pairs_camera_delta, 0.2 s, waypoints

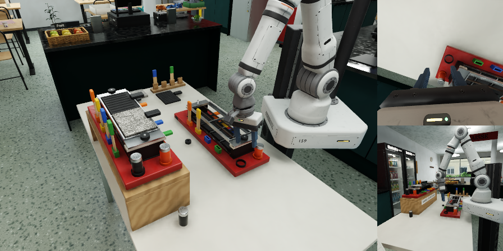R 208 58 900, 18 83 53, -78 -20 59, 53. Base. Camera 719, 0 -83 -56

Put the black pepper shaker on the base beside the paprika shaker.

position x=-18 y=+42 z=-39 rotation rx=+1.5 ry=-10.9 rz=-6.2 | base forward=+0 left=+0 turn_left=+0.0
